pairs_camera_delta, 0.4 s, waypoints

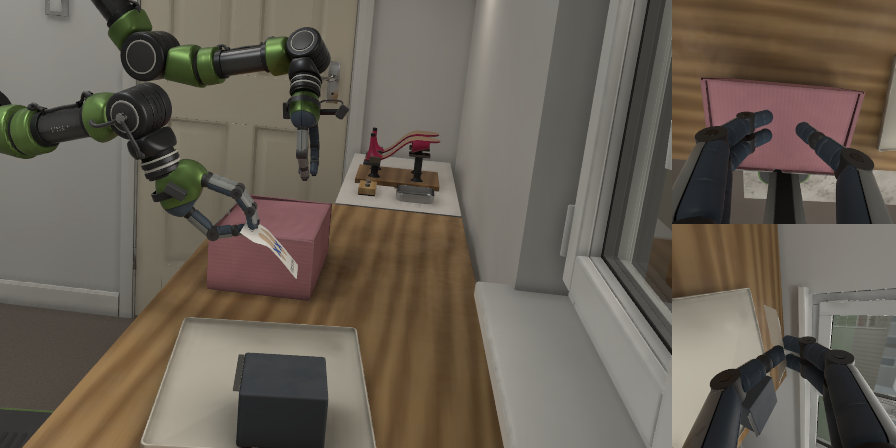R -136 0 1256, 86 49 11, 51 -83 -24, 0, tips 0 -7 144, 12 6 146, -12 6 146. L -58 -107 1605, 2 97 26, -11 26 -96, 25, tips 0 22 146, 12 -21 147, -12 -20 146. Base. Camera 555, 9 -96 -27

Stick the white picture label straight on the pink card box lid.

R: position x=-5 y=-44 z=+139 rotation rx=+0.3 ry=+1.7 rz=-0.5 thumb thumb_x=+0 thumb_y=+6 thumb_z=-2 index index_x=+0 index_y=-7 index_z=-3 middle middle_x=+0 middle_y=-6 middle_z=-3 | L: position x=+0 y=+0 z=+0 rotation rx=-0.1 ry=+0.0 rz=+0.0 thumb thumb_x=+0 thumb_y=+0 thumb_z=+0 index index_x=+0 index_y=+0 index_z=+0 middle middle_x=+0 middle_y=+0 middle_z=+0 | base forward=+0 left=+0 turn_left=+0.0
